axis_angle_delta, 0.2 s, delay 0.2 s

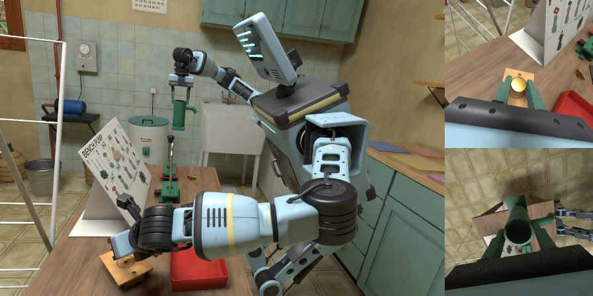R 501 -354 321, 0 0 -100, -100 0 0, 58. L 620 372 86, 43 -61 -67, -81 -58 0, 31. Base. Camera 512 928 537, -18 -93 -32, -98 15 11

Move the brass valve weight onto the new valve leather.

right position: -0.1 0.0 0.4; rotation: -0.13 0.99 0.01 0.1; gripper: 4.8
left position: -0.3 -0.3 -2.7; gripper: 0.0
base: 0.0 0.0 0.0
